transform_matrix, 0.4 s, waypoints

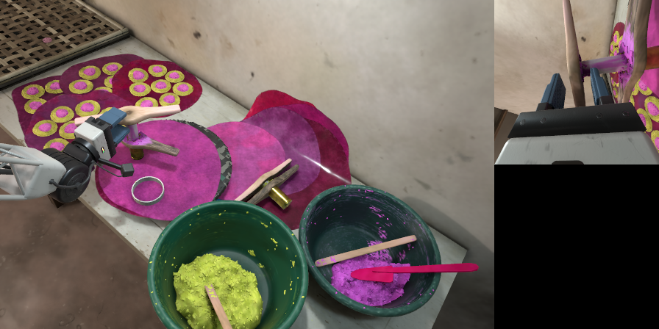R 763 158 195, 98 20 0, 1 0 -100, 44. Camera 415 -435 857, 54 34 -77, 63 -77 10
matrix: 0.197 0.005 0.980 0.763 -0.980 -0.002 0.197 0.158 0.003 -1.000 0.005 0.195; gripper: 0.044

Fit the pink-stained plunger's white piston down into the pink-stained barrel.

matrix: 0.197 0.005 0.980 0.712 -0.980 -0.001 0.197 0.142 0.002 -1.000 0.004 0.205
